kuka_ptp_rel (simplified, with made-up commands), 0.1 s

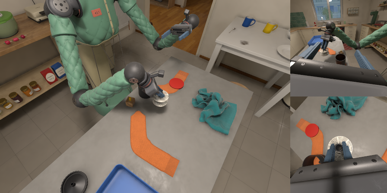R joints 33 25 -9 110 -126 99 -19, 816 -241 161, 41 47 -79, 76 -65 0, 23. L joints 33 17 -14 113 -77 77 -56, 695 28 307, -9 -99 -7, -95 11 -28, 110. Torso joints 666. Camera 1042 -668 729, -38 49 -78, 79 61 0

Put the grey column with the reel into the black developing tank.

R: PTP_REL {A1 -1.64, A2 0.71, A3 0.38, A4 3.43, A5 -0.18, A6 0.31, A7 2.90}
R: GRIP(0.0)
